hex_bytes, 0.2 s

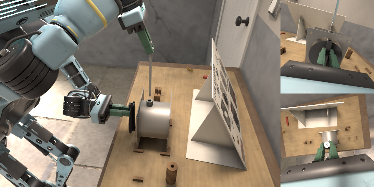R 23 271 595, 38 92 -3, -8 0 -100, 17. L -47 519 606, 99 0 -16, -16 -1 -99, 13. Base. Camera 637, -1 59 81, 100 1 0

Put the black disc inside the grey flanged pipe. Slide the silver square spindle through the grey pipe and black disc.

7F17FE805800800800FE88027FF85D800800800FFB800800800
